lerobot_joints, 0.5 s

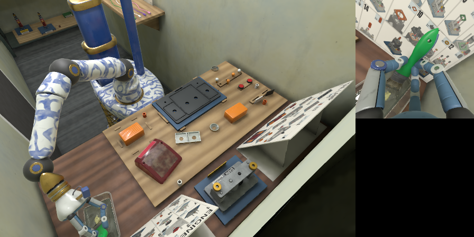R joints 66 49 27 68 43 44 -3, 633 -414 892, 83 14 -54, 21 -97 7, 9, tips 0 -24 146, 4 5 145, -6 4 145. Torso joints 364. Base. Camera 882 -289 1574, -49 37 -79, 63 78 -2
{"j1.pos": 65.8, "j2.pos": 49.3, "j3.pos": 27.4, "j4.pos": 67.8, "j5.pos": 43.1, "j6.pos": 43.7, "j7.pos": -3.3, "grip.pos": 7, "thumb_x.pos": 0.0, "thumb_y.pos": -24.5, "thumb_z.pos": 145.5, "index_x.pos": 3.6, "index_y.pos": 4.9, "index_z.pos": 145.2, "middle_x.pos": -5.9, "middle_y.pos": 4.3, "middle_z.pos": 144.7, "t1.pos": 364.4, "forward.pos": 0.0, "left.pos": 0.0, "turn_left.pos": 0.0}

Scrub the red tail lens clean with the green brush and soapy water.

{"j1.pos": 66.2, "j2.pos": 35.5, "j3.pos": 29.2, "j4.pos": 83.2, "j5.pos": 42.2, "j6.pos": 47.0, "j7.pos": -3.8, "grip.pos": 28, "thumb_x.pos": 0.0, "thumb_y.pos": 11.2, "thumb_z.pos": 123.8, "index_x.pos": -32.2, "index_y.pos": -19.0, "index_z.pos": 103.2, "middle_x.pos": 29.7, "middle_y.pos": -17.3, "middle_z.pos": 105.1, "t1.pos": 364.4, "forward.pos": 0.0, "left.pos": 0.1, "turn_left.pos": 0.0}
